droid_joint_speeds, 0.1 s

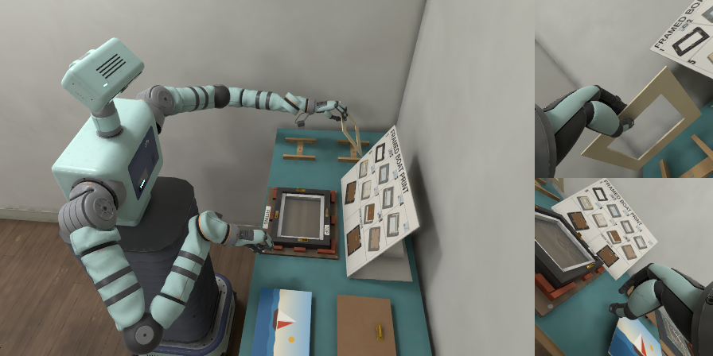R joints 34 47 -44 134 36 -98 92, 451 -134 103, 34 5 -94, 93 13 34, 12, tips 13 22 105, 13 57 106, 5 36 62. L joints 37 60 -26 74 13 -12 59, 681 442 164, 73 -1 -68, -68 1 -73, 0, tips 13 -35 102, 19 -46 105, 5 -46 104. Torso joints 281. Base. Camera 573 -752 1017, -12 70 -70, 99 12 -4

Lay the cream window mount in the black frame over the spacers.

[0.00, 0.00, 0.00, -0.01, 0.00, 0.01, 0.00, 0.84, 0.000, 0.000, 0.000, 0.000, 0.000, 0.000, 0.000, 0.000, 0.000, -0.81, 0.46, 0.53, 1.14, 0.22, -0.48, 0.30, 1.00, 0.000, 0.000, 0.000, 0.000, 0.000, 0.000, 0.000, 0.000, 0.000, 0.000, 0.000, 0.000, 0.00]
